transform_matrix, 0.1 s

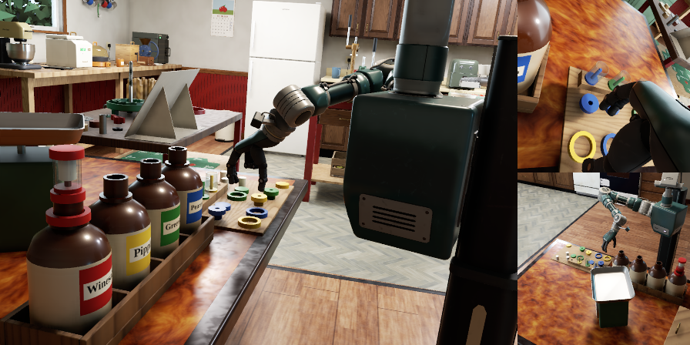R 448 -182 887, -1 0 -100, 99 -14 0, 68, tips 15 5 124, 23 88 125, 6 88 125, -10 40 66, -21 39 60. Base. Camera -111 764 1202, 47 -84 -25, -86 -50 7
matrix: 0.140 0.990 -0.005 0.448 0.990 -0.140 -0.002 -0.182 -0.002 -0.005 -1.000 0.887; gripper: 0.068; thumb: 0.015 0.005 0.124; index: 0.023 0.088 0.125; middle: 0.006 0.088 0.125; ring: -0.010 0.040 0.066; little: -0.021 0.039 0.060
base: 0.000 0.000 0.000

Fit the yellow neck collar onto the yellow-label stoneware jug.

matrix: 0.242 0.970 0.003 0.450 0.970 -0.242 -0.008 -0.206 -0.007 0.005 -1.000 0.847; gripper: 0.069; middle: 0.007 0.088 0.126
